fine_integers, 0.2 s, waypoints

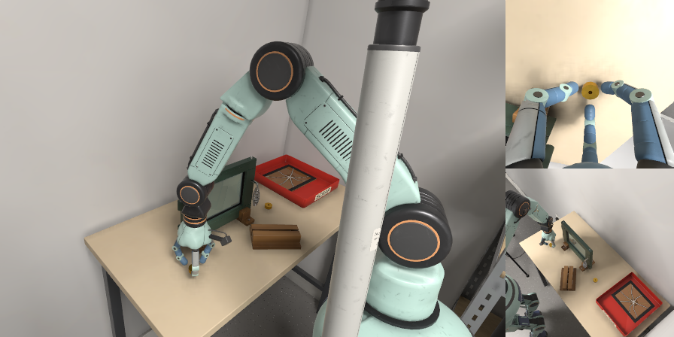R 343 285 791, 0 0 -100, -23 97 0, 40, tips 0 -28 147, 24 14 146, -24 14 146. Base. Camera -270 519 1450, 75 -48 -46, -48 -87 11
34335,28510,79115,3673,-31166,14,3974,0,-2825,14657,2426,1380,14584,-2370,1386,14607,0,0,0

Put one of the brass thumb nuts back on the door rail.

34261,28476,77959,3673,-31172,14,2981,0,-2089,14687,1804,1068,14680,-1757,1024,14705,1,4,0
